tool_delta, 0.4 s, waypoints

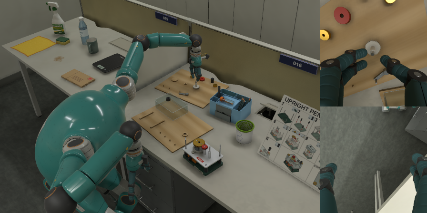R -146 970 874, 0 100 0, 28 0 96, 126, tips 0 -75 146, 12 74 147, -12 74 147. L 134 1105 1774, 1 100 1, 32 1 -95, 22, tips 0 20 146, 12 -19 147, -12 -19 147. Base. Camera 1196, -4 59 81, 100 7 0

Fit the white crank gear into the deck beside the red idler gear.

R500500500 L499501541500499500499t500500500i500500500m500500500
